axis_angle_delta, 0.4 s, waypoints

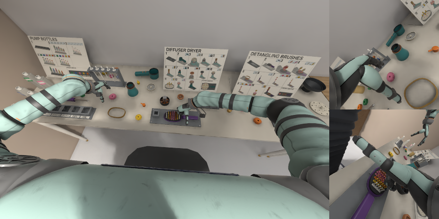R 407 -79 57, 0 0 -100, 2 100 0, 1, tips 104 16 35, 16 28 63, 5 30 62. L 454 381 176, -1 0 -100, -100 2 1, 81, tips 13 10 103, 18 -89 104, 3 -89 105. Base. Camera 75 6 694, 50 3 -87, 7 -100 0

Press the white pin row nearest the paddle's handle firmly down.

right position: -0.1 -1.2 -2.3; rotation: 0.36 -0.26 -0.90 0.3; gripper: 0.1; thumb: 0.0 0.0 0.0; index: 0.0 0.0 0.0; middle: 0.0 0.0 0.0
left position: 0.0 0.1 0.0; rotation: -0.77 0.06 -0.63 0.1
base: 0.0 -0.1 0.0
